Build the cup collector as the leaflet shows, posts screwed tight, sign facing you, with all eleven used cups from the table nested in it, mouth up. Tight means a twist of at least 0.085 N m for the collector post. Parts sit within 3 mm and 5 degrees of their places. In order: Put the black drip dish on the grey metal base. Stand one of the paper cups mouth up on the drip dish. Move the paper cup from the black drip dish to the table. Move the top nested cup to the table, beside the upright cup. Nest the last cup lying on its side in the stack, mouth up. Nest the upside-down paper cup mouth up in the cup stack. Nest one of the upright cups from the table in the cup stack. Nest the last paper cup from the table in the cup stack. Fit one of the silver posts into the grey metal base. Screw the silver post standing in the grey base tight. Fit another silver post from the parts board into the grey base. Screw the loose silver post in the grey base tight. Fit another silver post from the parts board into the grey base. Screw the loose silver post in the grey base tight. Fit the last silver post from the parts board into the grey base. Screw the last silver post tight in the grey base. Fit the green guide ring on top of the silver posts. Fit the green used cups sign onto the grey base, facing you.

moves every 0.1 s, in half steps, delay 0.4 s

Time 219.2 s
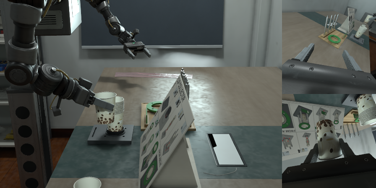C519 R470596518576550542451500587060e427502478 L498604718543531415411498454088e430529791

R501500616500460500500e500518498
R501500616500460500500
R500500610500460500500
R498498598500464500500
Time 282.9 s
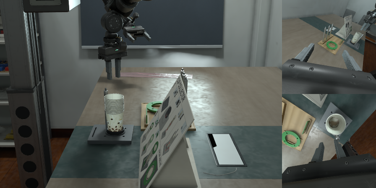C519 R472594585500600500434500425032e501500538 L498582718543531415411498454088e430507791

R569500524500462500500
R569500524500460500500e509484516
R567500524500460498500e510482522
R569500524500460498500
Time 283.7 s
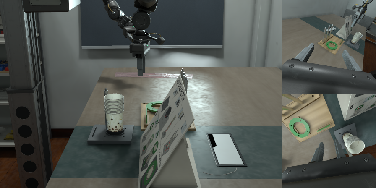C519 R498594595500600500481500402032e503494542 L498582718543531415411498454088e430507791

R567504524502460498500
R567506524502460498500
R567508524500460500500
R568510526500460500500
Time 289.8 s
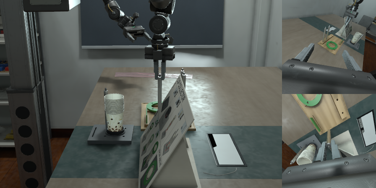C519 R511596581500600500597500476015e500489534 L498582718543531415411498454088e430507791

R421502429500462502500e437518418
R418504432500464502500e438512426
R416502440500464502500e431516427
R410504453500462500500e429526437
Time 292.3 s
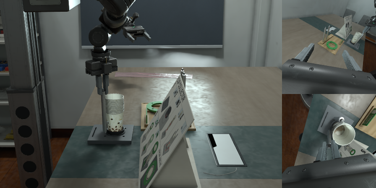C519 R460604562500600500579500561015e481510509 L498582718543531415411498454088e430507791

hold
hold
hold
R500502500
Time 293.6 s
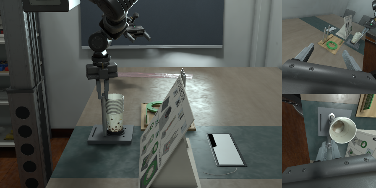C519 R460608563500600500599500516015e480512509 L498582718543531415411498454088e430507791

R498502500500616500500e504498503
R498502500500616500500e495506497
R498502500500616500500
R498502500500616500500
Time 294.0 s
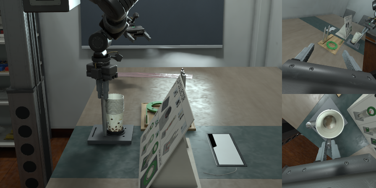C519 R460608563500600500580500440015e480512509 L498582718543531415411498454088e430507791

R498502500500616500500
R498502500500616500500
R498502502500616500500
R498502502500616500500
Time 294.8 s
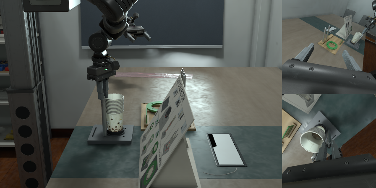C519 R460608562500600500428500431015e479513509 L498582718543531415411498454088e430507791

R500502502500616500500
R500502502502616500500e498498500
R500502502502616500500
R500502502500616500500
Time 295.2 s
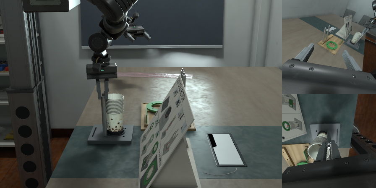C519 R460608562500600500400500495015e479513508 L498582718543531415411498454088e430507791

R500502502500616500500
R500502502500608500515e502500500
R500502502500572500509
hold
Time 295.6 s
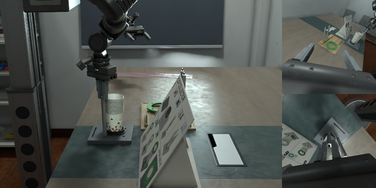C519 R460608562500600500428500569015e479512509 L498582718543531415411498454088e430507791

hold
R500500500500492500500
R500500500500454500500
R500500500500412500500
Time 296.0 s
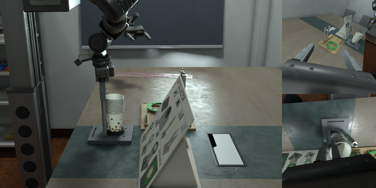C519 R460608563500600500491500600023e479513509 L498582718543531415411498454088e430507791

R500500500500386500500e500500498
R500500498500380500500
R500500500500380500500
R500498500500382500500e500500498
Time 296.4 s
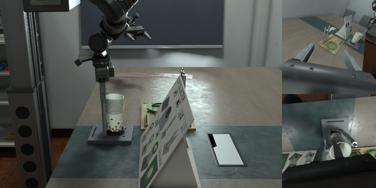C519 R460609563500600500480500598024e479513509 L498582718543531415411498454088e430507791

R498500500500382500500
R500500500500380500500e500500498
R500500500500380500500
R500500498500382500500e500496498
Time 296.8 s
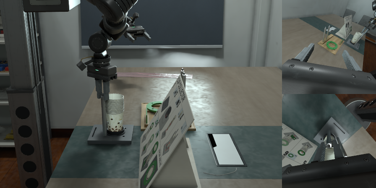C519 R460609563500600500415500553024e479513509 L498582718543531415411498454088e430507791

R498500498500382500500
R500500500500380500500
R500500500500382500500
R500500500500382500500e500500500
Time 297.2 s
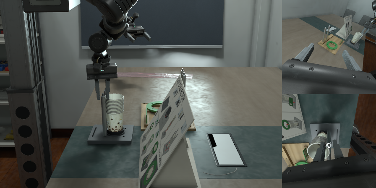C519 R460608563500600500404500473024e479513509 L498582718543531415411498454088e430507791

R500498500500380500500
R500498500500380500500
R500500500500380500500e500500498
R500500500500382500500
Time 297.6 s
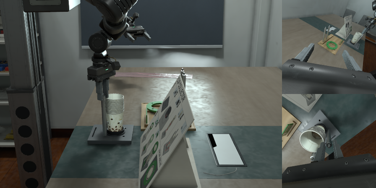C519 R460608563500600500455500411024e478514508 L498582718543531415411498454088e430507791

R500500500500380500500
R500500500500382500500
R500500500500382500500e499500496
R500500500500382500500
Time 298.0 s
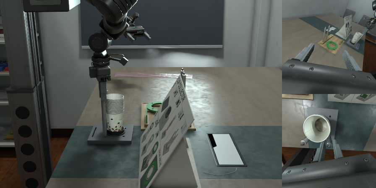C519 R460608562500600500546500411024e479513509 L498582718543531415411498454088e430507791

R500500500500380500500
R500500500500382500500e497500493
R500498500500380500500
R500498500500380500500
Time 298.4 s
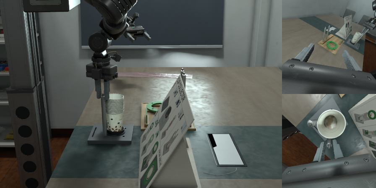C519 R460608563500600499593500464024e478514508 L498582718543531415411498454088e430507791

R498500500500382500500e498498498
R500500500500390500500
R500500500500428500500
R500500500500470502500
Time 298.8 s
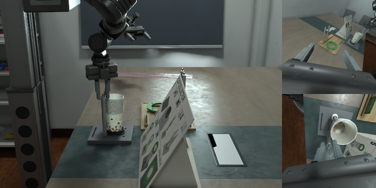C519 R460608563501600500584500555024e478514508 L498582718543531415411498454088e430507791

hold
R500500500500500500476
hold
hold
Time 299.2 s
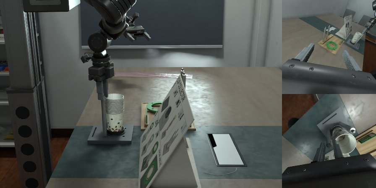C519 R460608563501600500538500593024e477514508 L498582718543531415411498454088e430507791

hold
hold
hold
R500500500500546500500
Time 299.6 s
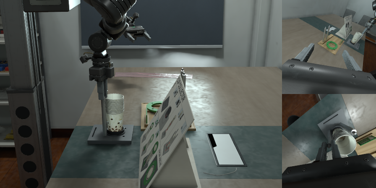C519 R460608562500600500535500594015e477514508 L498582718543531415411498454088e430507791

R500500500500592500500
R500500500500618500500e502498500
R500500500500618500500
R500500500500618500500
R500500500500620500500e502498500
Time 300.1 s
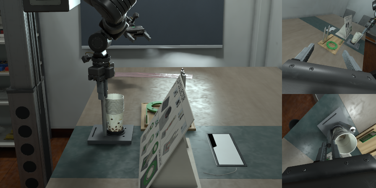C519 R460608563500600500562500579015e477514508 L498582718543531415411498454088e430507791

R500500500500620500500
R500500500500620500500
R498500500500618500500e502498500
R498500500500618500500
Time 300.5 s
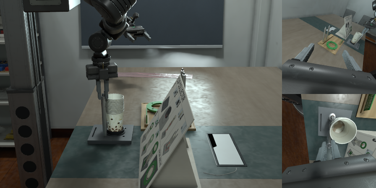C519 R460608563500600500600500508015e478514508 L498582718543531415411498454088e430507791

R498500500500618500500
R498500500500618500500
R498500500500618500500e504496503
R498500500500620500500
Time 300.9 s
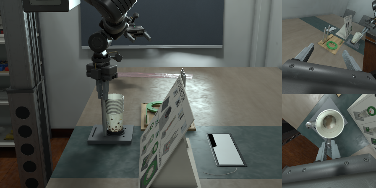C519 R460608563500600500572500431015e478514508 L498582718543531415411498454088e430507791

R498500500500618500500
R498500502500620500500
R498500502500620500500e505498503
R498500502500618500500
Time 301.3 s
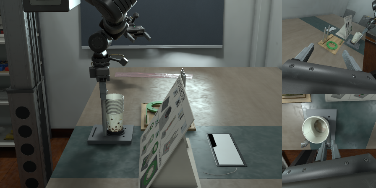C519 R460608562500600500498500400015e478513508 L498582718543531415411498454088e430507791

R498500502500618500500
R500500502500618500500e502500498
R500500502502620500500
R500500502502620500500e502494500
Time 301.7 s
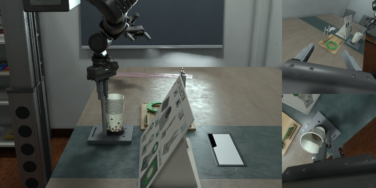C519 R460608562500600500424500435015e479513509 L498582718543531415411498454088e430507791

R500500502500620500500
R500500502500618500500
R500500502500620500500
R500500502500618500500
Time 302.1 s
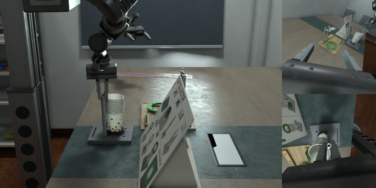C519 R460608562500600500401500512015e479513508 L498582718543531415411498454088e430507791

R500500502500618500500e502498498
R500500500502612500514
R500500500500574500509
hold
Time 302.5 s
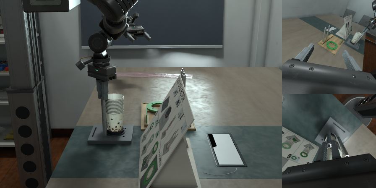C519 R460608562500600500442500581015e479513509 L498582718543531415411498454088e430507791

hold
R500500500502492500500
R500500500502454500500
R500500500500410500500e502500500
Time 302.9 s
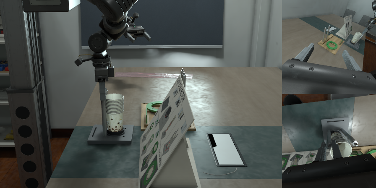C519 R460608562500600500492500600024e479513509 L498582718543531415411498454088e430507791

R500500500500386498500
R500498500500380500500
R500498500500382500500e502498502
R500500500500382500500
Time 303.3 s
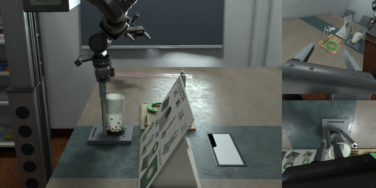C519 R460609562500600500472500596024e478513508 L498582718543531415411498454088e430507791

R500500500500382500500
R500500498500380500500e500500500
R498500500500380500500
R500500500500380498500
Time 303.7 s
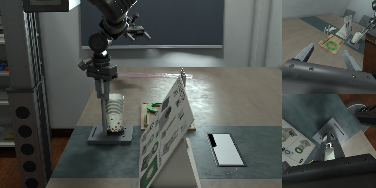C519 R460608563500600500406500535024e479513508 L498582718543531415411498454088e430507791

R500500500500380500500e500500500
R500500500500380500500
R500500500500382500500
R498500500500382500500e502500500
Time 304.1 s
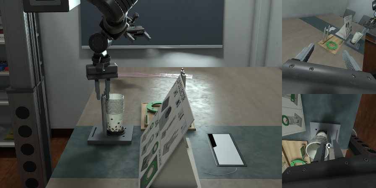C519 R460608563500600500411500454024e478513508 L498582718543531415411498454088e430507791

R500500500500382500500
R500500500500382500500
R500500500500380500500
R500498500500380500500e498502498
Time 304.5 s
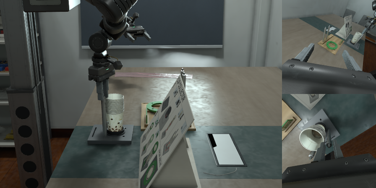C519 R460608562500600500475500403024e478513508 L498582718543531415411498454088e430507791

R500498500500382500500
R500500500502382500500e496498497
R500500500502382500500
R500500498500382500500
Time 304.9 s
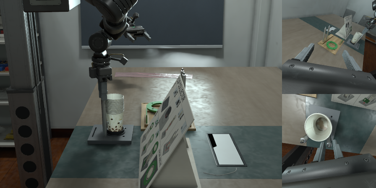C519 R460608563500600499555500417024e478514509 L498582718543531415411498454088e430507791

R498500500500382500500e500500500
R500500500500380500500
R502500500500382500500
R500500500500380500500
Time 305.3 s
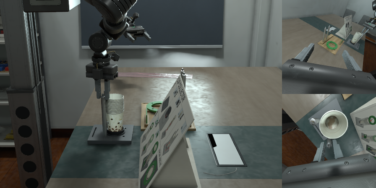C519 R460608563500600500597500474024e478514508 L498582718543531415411498454088e430507791

R498500500500382500500e498502498
R500500500500388500500
R500500500500428500500
R500498500500470500500
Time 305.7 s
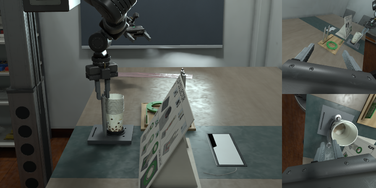C519 R460608563500600500578500563024e477514508 L498582718543531415411498454088e430507791

hold
R500500500500500500476
hold
hold
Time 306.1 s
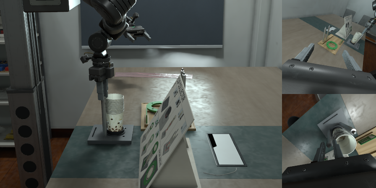C519 R460608563500600500535500594024e477515508 L498582718543531415411498454088e430507791

hold
hold
hold
R500500500500546500500e504496501
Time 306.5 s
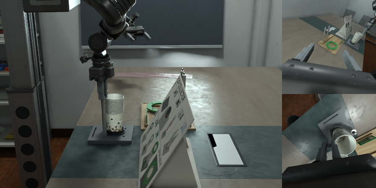C519 R460608562500600500535500594015e477515508 L498582718543531415411498454088e430507791

R500500500500592500500
R500500500500616500500
R500500500500620500500e502498500
R500500500500620500500
R500500500500618500500
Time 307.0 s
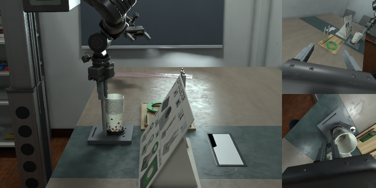C519 R460608562500600500553500585015e477514508 L498582718543531415411498454088e430507791

R500500500500618500500e502498500
R500500500500618500500
R500500500500618500500
R498500500500620500500e500498500
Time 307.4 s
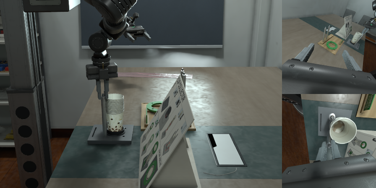C519 R460608563500600500598500518015e478514508 L498582718543531415411498454088e430507791

R498500500500620500500
R498500500500618500500
R498500500500618500500e504496501
R498500500500618500500
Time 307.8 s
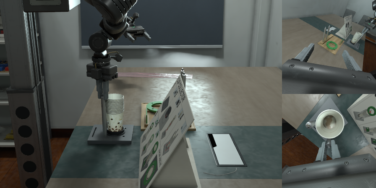C519 R460608563500600500579500439015e478514508 L498582718543531415411498454088e430507791

R498500500500618500500
R498500500500618500500
R498500502500620500500e504498503
R498500502500620500500
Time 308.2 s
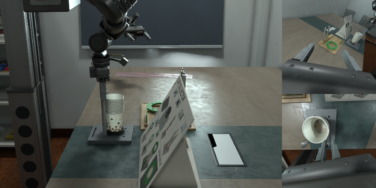C519 R460608562500600500498500400015e478513508 L498582718543531415411498454088e430507791

R498500502500618500500
R500500502500618500500
R500500502500620500500e504500503
R500500502500620500500
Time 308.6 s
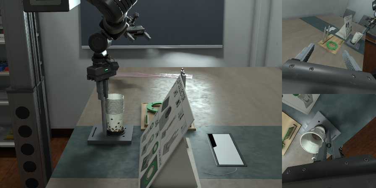C519 R460608562500600500431500427015e478513508 L498582718543531415411498454088e430507791

R500500502500618500500
R500500502500618500500e504496499
R500500502500620500500
R500500502500620500500
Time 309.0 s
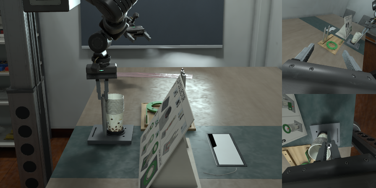C519 R460608562500600500400500502015e478513508 L498582718543531415411498454088e430507791

R500500502500618500500
R500500500500612500514e502498500
R500500500500572500509
R500500500500530500500
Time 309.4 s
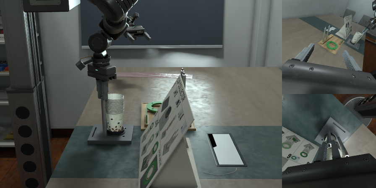C519 R460608562500600500434500575015e479513509 L498582718543531415411498454088e430507791

hold
R500500500
hold
R500500500500492500500
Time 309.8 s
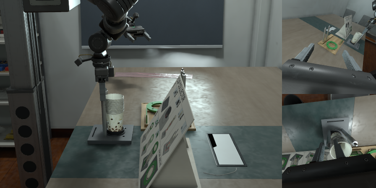C519 R460608562500600500491500600029e479513509 L498582718543531415411498454088e430507791

R500500500500454500500
R500500500500412500500
R500500500500386500500e501498496
R500498500500380500500
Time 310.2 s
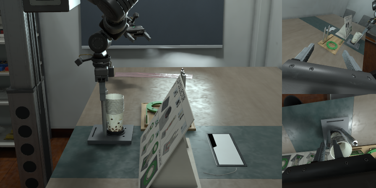C519 R460608562500600500490500599024e479513509 L498582718543531415411498454088e430507791

R500498500500382500500
R500500500500382500500e500500498
R500500500500380500500
R500500500500380500500
